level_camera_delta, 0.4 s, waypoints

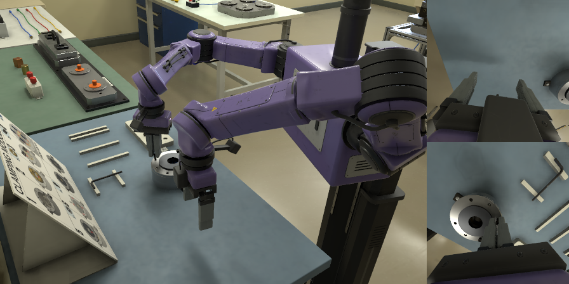R -153 600 899, 0 100 0, -99 0 12, 8. L -23 562 623, 0 100 0, -38 0 93, 88. Base. Camera 680, 1 53 85, 100 -2 0

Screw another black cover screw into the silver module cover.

R500510500500500500492 L500500500500500500500
